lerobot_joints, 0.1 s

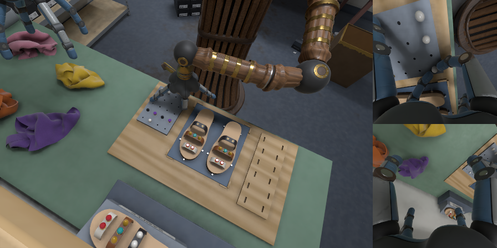R joints 93 92 -68 109 95 -95 -43, 555 -607 350, 28 1 -96, 47 87 14, 195, tips 0 -110 179, 109 0 179, 0 109 179, -109 0 179. L joints 1 71 -90 100 72 -94 110, 492 -206 29, 0 1 -100, -98 -21 0, 21, tips 0 20 163, 144 0 160, 0 -20 162, -144 0 160. Torso joints 266. Camera 945 -174 743, -42 0 -91, -13 99 6
{"right_j1.pos": 93.1, "right_j2.pos": 92.1, "right_j3.pos": -67.6, "right_j4.pos": 109.5, "right_j5.pos": 95.0, "right_j6.pos": -94.6, "right_j7.pos": -43.2, "right_grip.pos": 100, "right_thumb_x.pos": 0.0, "right_thumb_y.pos": -109.6, "right_thumb_z.pos": 178.9, "right_index_x.pos": 109.4, "right_index_y.pos": 0.0, "right_index_z.pos": 179.0, "right_middle_x.pos": 0.0, "right_middle_y.pos": 109.4, "right_middle_z.pos": 179.0, "right_ring_x.pos": -109.4, "right_ring_y.pos": 0.0, "right_ring_z.pos": 179.0, "left_j1.pos": 1.3, "left_j2.pos": 71.4, "left_j3.pos": -89.6, "left_j4.pos": 99.8, "left_j5.pos": 71.6, "left_j6.pos": -93.7, "left_j7.pos": 110.1, "left_grip.pos": 11, "left_thumb_x.pos": 0.0, "left_thumb_y.pos": 20.1, "left_thumb_z.pos": 162.6, "left_index_x.pos": 143.5, "left_index_y.pos": 0.0, "left_index_z.pos": 159.8, "left_middle_x.pos": -0.1, "left_middle_y.pos": -20.4, "left_middle_z.pos": 162.5, "left_ring_x.pos": -143.7, "left_ring_y.pos": 0.0, "left_ring_z.pos": 159.7, "t1.pos": 265.9}

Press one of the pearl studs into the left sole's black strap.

{"right_j1.pos": 93.1, "right_j2.pos": 92.1, "right_j3.pos": -67.6, "right_j4.pos": 109.5, "right_j5.pos": 95.0, "right_j6.pos": -94.6, "right_j7.pos": -43.2, "right_grip.pos": 100, "right_thumb_x.pos": 0.0, "right_thumb_y.pos": -109.6, "right_thumb_z.pos": 178.9, "right_index_x.pos": 109.4, "right_index_y.pos": 0.0, "right_index_z.pos": 179.0, "right_middle_x.pos": 0.0, "right_middle_y.pos": 109.4, "right_middle_z.pos": 179.0, "right_ring_x.pos": -109.4, "right_ring_y.pos": 0.0, "right_ring_z.pos": 179.0, "left_j1.pos": 1.4, "left_j2.pos": 71.0, "left_j3.pos": -89.9, "left_j4.pos": 99.6, "left_j5.pos": 71.0, "left_j6.pos": -93.4, "left_j7.pos": 110.0, "left_grip.pos": 7, "left_thumb_x.pos": 0.0, "left_thumb_y.pos": 15.1, "left_thumb_z.pos": 162.6, "left_index_x.pos": 145.5, "left_index_y.pos": 0.0, "left_index_z.pos": 157.8, "left_middle_x.pos": -0.1, "left_middle_y.pos": -16.4, "left_middle_z.pos": 162.5, "left_ring_x.pos": -146.3, "left_ring_y.pos": 0.0, "left_ring_z.pos": 157.2, "t1.pos": 265.9}
